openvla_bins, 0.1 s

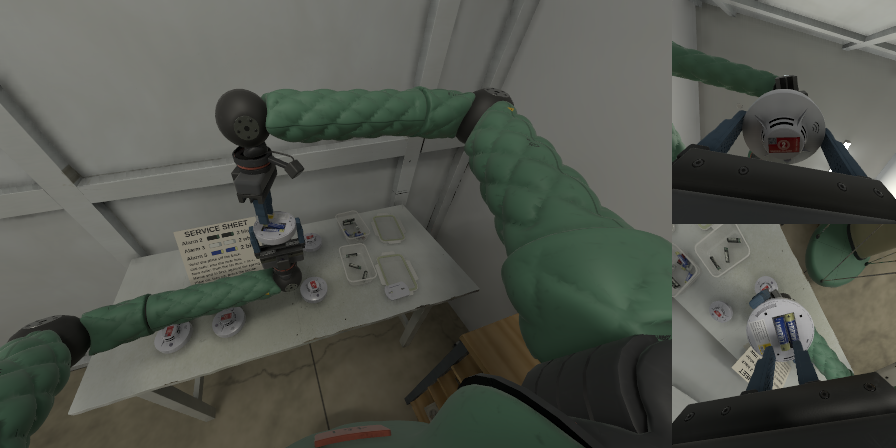R -161 -23 519, -4 73 68, -6 68 -73, 26. L -147 9 551, 0 -74 -68, -96 20 -22, 99. Base. Head -17 42. Camera 758, 0 -74 -68

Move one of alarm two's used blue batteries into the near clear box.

128 132 132 128 128 128 60 128 128 128 128 128 128 207 128 128 128 128 128
